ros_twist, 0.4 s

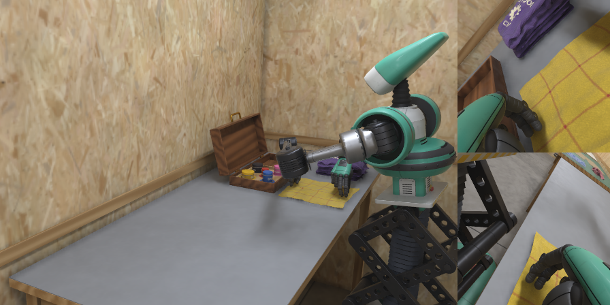R 254 -79 26, -10 -1 -99, -9 100 0, 32, tips 15 24 124, 24 70 126, 6 70 125, -10 40 66, -22 39 60. L 483 -60 27, 10 1 -100, -10 100 0, 30, tips 15 -24 124, 24 -69 125, 6 -70 125, -10 -40 66, -21 -39 60. Base. Camera -377 1721 690, 54 -80 -26, -82 -57 2

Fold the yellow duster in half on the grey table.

right_twist: {linear: {x: -0.001, y: 0.002, z: -0.012}, angular: {x: 0.00, y: 0.00, z: 0.00}}
right_gripper: {position: 0.032}
right_thumb: {thumb_x: 0.000, thumb_y: 0.000, thumb_z: 0.000}
right_index: {index_x: 0.000, index_y: 0.000, index_z: 0.000}
right_middle: {middle_x: 0.000, middle_y: 0.000, middle_z: 0.000}
right_ring: {ring_x: 0.000, ring_y: 0.000, ring_z: 0.000}
right_little: {little_x: 0.000, little_y: 0.000, little_z: 0.000}
left_twist: {linear: {x: 0.000, y: 0.001, z: -0.012}, angular: {x: 0.00, y: 0.00, z: 0.00}}
left_gripper: {position: 0.030}
left_thumb: {thumb_x: 0.000, thumb_y: 0.000, thumb_z: 0.000}
left_index: {index_x: 0.000, index_y: 0.000, index_z: 0.000}
left_middle: {middle_x: 0.000, middle_y: 0.000, middle_z: 0.000}
left_ring: {ring_x: 0.000, ring_y: 0.000, ring_z: 0.000}
left_little: {little_x: 0.000, little_y: 0.000, little_z: 0.000}
cmd_vel: {linear: {x: 0.000, y: 0.000}, angular: {z: 0.000}}
